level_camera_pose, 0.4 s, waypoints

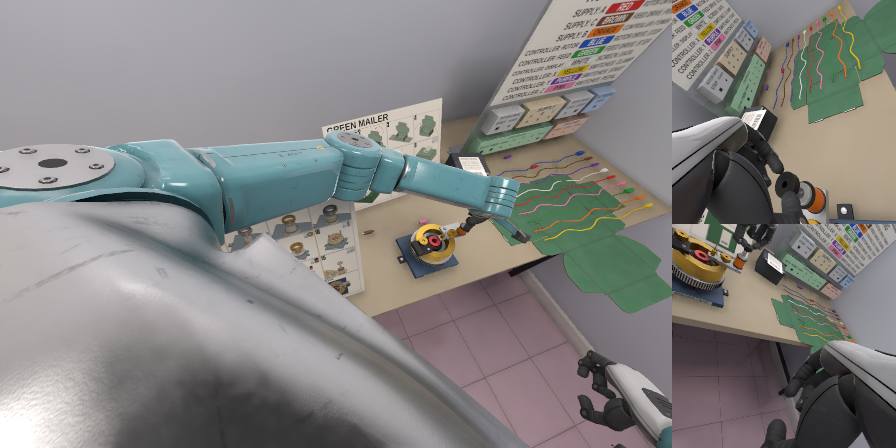R 449 510 -38, 0 100 0, 46 0 89, 16, tips 16 25 107, 17 69 107, 6 43 74. L 368 523 330, 0 100 0, -63 0 -77, 13, tips 17 -28 106, 17 -68 107, 6 -44 71. Base. Head 39 58. Camera 673, 0 85 53, 100 0 0
R612628241500600500546500589016t500500500i500500500m500500500 L592631333500600500437500423013t500500500i500500500m500500500 B500500500 E500500

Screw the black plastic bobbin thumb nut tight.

Ri501499500 L592630332499600501466500406006t500497500i500505501m500500504
